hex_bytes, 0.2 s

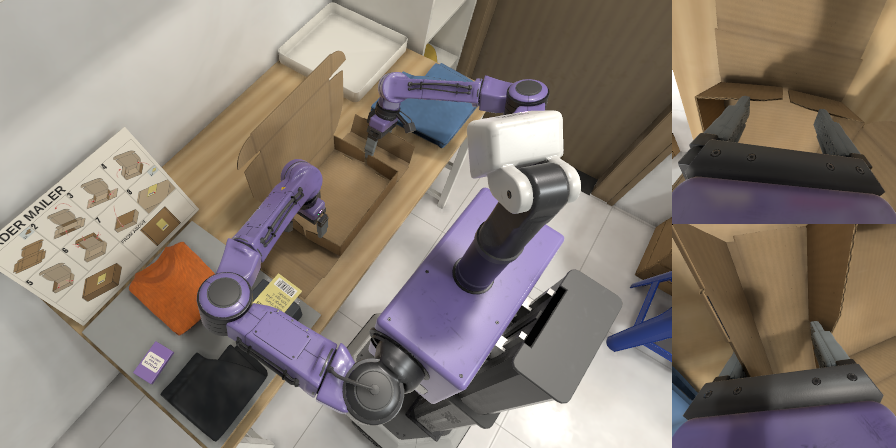R 107 1080 812, -19 94 -27, -56 -33 -76, 72. L -89 1030 536, -1 100 0, -81 -1 59, 91. Base. Camera 1867, -1 89 46, 100 1 0

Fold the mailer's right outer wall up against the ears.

7EF83E83B8D68037FB3E58038027FB8008008000007FE8007FD
